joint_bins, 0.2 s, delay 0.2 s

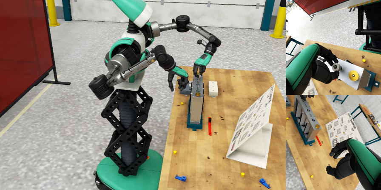R joints 129 109 -93 116 109 -91 -22, 313 -428 353, -2 -1 -100, 82 57 -2, 29, tips 16 25 124, 24 69 125, 7 69 125, -10 40 66, -21 39 59. L joints 104 26 -102 83 138 -76 -80, 421 -2 236, 0 0 -100, 64 77 0, 19, tips 12 -27 124, 24 -60 126, 6 -60 125, -10 -43 56, -22 -42 51. Torso joints 346. Base. Camera 374 -1695 1012, -15 86 -49, 98 18 0

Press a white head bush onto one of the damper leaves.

128 128 128 128 128 128 128 78 128 128 128 128 128 128 128 128 128 128 128 128 128 128 128 127 128 128 128 127 129 127 10 128 128 128 128 128 128 128 128 128 128 128 128 128 128 128 128 128 128 128
